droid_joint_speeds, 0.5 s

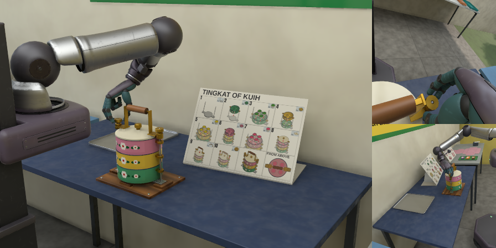R joints 25 82 69 79 141 -81 87, 471 152 209, -12 -12 -99, -73 68 0, 29, tips 14 25 124, 25 68 126, 6 69 126, -10 41 57, -22 42 52. Torso joints 835. Base. Camera -583 -958 659, 75 58 -30, 61 -79 -1

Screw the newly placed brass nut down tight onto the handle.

[-0.47, -0.12, -0.16, 0.07, -0.59, -0.54, -1.45, 0.69, 0.000, 0.000, 0.000, -0.001, 0.000, -0.002, 0.000, 0.000, 0.000, 0.000, -0.003, 0.012, 0.002, -0.006, 0.013, 0.002, 0.000, 0.000, 0.000]
